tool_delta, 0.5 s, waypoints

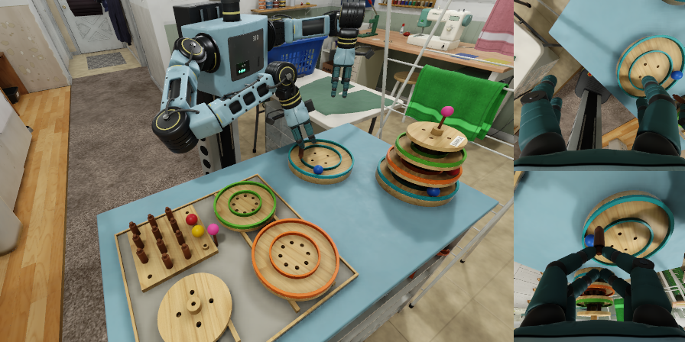R 145 412 650, 40 91 -2, 5 0 100, 6, tips 19 -11 131, 19 11 131, -19 8 130, -19 -7 130. L 288 332 881, 0 100 0, -23 0 -97, 112, tips 19 66 131, 19 -66 131, -19 -66 131, -19 66 131. Base. Camera 555, -2 63 77, 100 3 0

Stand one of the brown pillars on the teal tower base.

R464555545494500488494t500504499i500493497m500498499r500503499 L500500500
